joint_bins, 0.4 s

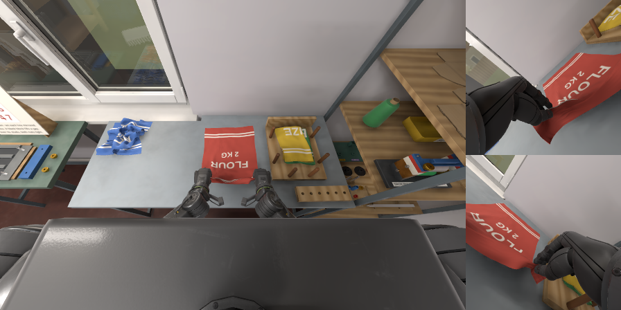R joints -22 21 -36 116 -43 -49 60, 353 -102 109, 33 1 -94, 94 0 33, 0, tips 12 29 105, 20 39 105, 7 41 106, -9 36 47, -18 35 43. L joints -17 26 -42 117 -43 -53 66, 355 106 109, 33 0 -94, -94 0 -33, 0, tips 13 -29 105, 20 -41 105, 3 -39 105, -8 -36 47, -18 -35 43. Torso joints 849. Base. Head 0 62. Camera 115 0 761, 47 0 -88, 0 -100 0

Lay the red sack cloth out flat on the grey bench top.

97 128 125 111 104 142 155 0 128 128 128 128 128 128 128 128 128 128 128 128 128 128 128 99 128 122 111 104 139 155 0 128 128 128 128 128 128 128 128 128 128 128 128 128 128 128 128 128 128 128 128 128
